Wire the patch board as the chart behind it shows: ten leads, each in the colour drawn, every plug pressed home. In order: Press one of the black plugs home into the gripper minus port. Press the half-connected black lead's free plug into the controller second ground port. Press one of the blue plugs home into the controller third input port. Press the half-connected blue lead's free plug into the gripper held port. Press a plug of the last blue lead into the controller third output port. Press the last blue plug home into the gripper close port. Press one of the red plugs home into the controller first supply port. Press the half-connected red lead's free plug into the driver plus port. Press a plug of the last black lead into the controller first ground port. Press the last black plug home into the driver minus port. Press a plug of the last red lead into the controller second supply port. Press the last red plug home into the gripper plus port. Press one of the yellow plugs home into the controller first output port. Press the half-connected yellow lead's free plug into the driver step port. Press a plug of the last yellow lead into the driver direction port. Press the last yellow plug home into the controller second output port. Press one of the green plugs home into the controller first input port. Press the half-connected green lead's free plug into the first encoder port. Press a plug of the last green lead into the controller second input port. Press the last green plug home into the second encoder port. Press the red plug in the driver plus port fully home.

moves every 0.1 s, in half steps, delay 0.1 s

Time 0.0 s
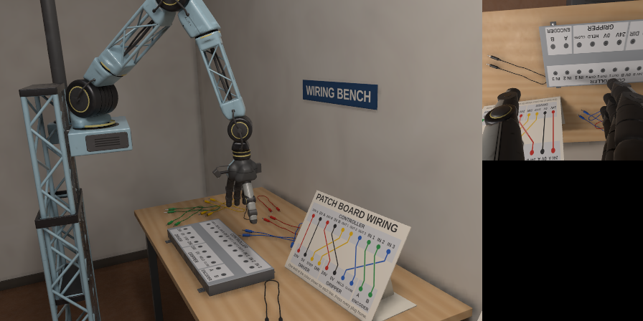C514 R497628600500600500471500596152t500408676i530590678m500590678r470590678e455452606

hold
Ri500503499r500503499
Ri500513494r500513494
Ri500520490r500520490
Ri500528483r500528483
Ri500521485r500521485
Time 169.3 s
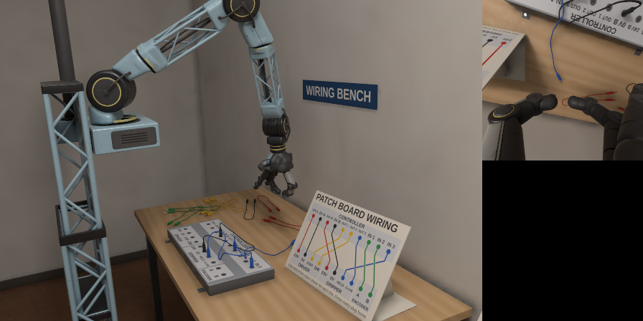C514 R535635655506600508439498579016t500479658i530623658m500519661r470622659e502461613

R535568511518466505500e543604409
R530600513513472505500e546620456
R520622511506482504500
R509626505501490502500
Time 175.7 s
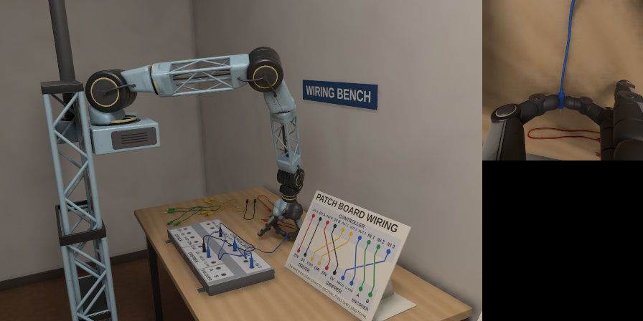C514 R539684665494598519412486545004t500483658i530605672m500511659r470595676e519514607

hold
R500500500
R500504500
R500510500
R500512500
R500512500
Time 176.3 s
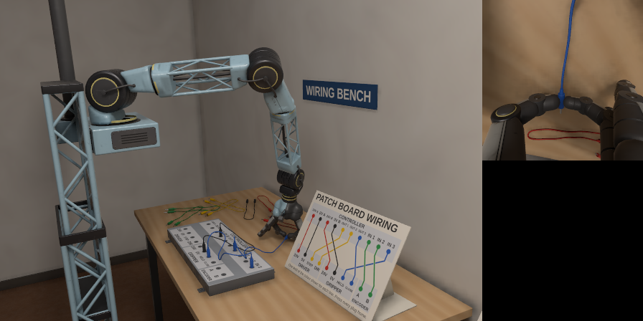C514 R539685665494598519412486545004t500483658i530605672m500511659r470595676e519515607

R500510500
R500512500
R500512500
R498512501
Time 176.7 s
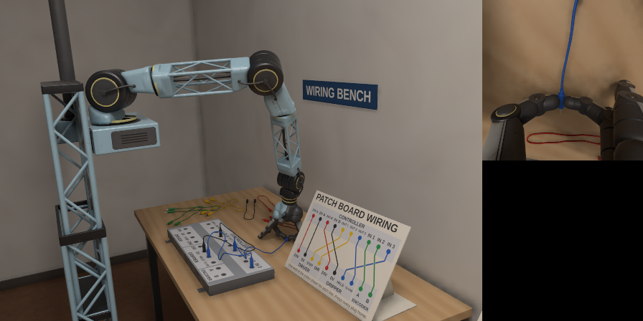C514 R539687665494598519412486545004t500483658i530605672m500511659r470595676e519517607

R500500500
hold
hold
hold
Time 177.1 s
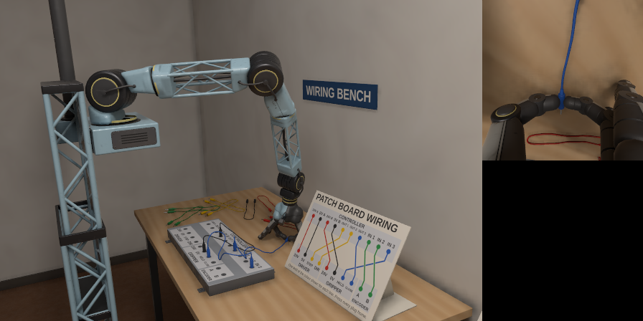C514 R540688665494598519412486545004t500484658i530605672m500512659r470595676e519517607

hold
hold
R497498499
R497496499t500506497m500490495
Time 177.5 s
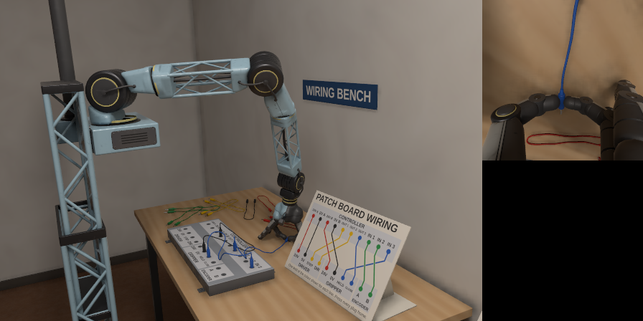C514 R539688665494598519412486545004t500483658i530605672m500512659r470595676e519517607

Rt500502499i500501499m500497498
Rt500499500i500501500m500501500
Ri500501500
Rt500498500m500501500
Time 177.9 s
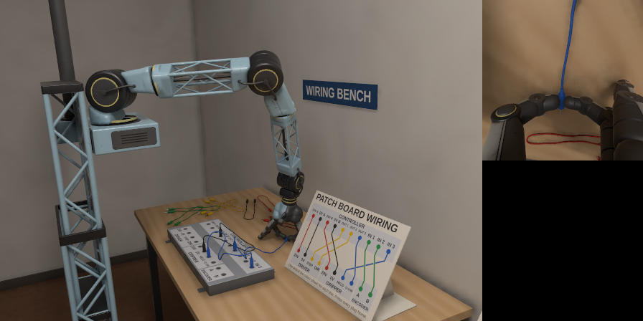C514 R539687665494598519412486545005t500483658i530604673m500512659r470595676e519517607

Rt500497500i500504497m500503500r500505497
Rt500496500i500508494m500506500r500516492
Rt500497500i500515489r500517491
Rr500519488
